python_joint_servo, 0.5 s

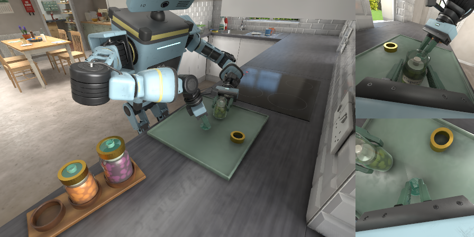R joints 115 47 -107 123 -111 53 37, 458 -126 945, 30 34 -89, 72 -69 -2, 20. L joints 70 42 -72 111 -82 20 -40, 460 -6 967, 22 -94 -26, -97 -22 0, 59. Torso joints 457. Base. Camera 742 -659 1381, -53 63 -57, 78 63 -2
right.servo_j([1.999, 0.829, -1.874, 2.148, -1.932, 0.927, 0.637])
right.gripper.move(0.020)
left.servo_j([1.230, 0.735, -1.253, 1.937, -1.426, 0.356, -0.705])
left.gripper.move(0.059)
torso.move(0.457)
base.move(0.000, 0.000, 0.000)

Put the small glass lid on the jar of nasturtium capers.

right.servo_j([2.149, 0.804, -1.763, 2.097, -1.550, 1.001, 0.250])
right.gripper.move(0.015)
left.servo_j([1.232, 0.734, -1.255, 1.936, -1.428, 0.356, -0.703])
left.gripper.move(0.053)
